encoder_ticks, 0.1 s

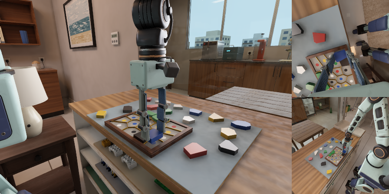R joints 25 32 16 135 -34 16 -68, 359 -61 71, 1 0 -100, -100 2 -1, 45. Torso joints 416. Base. Camera 105 -328 271, 62 73 -29, 76 -66 -2
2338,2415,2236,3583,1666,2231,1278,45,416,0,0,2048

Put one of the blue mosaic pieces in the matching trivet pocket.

2329,2421,2228,3581,1662,2225,1283,35,416,0,0,2048
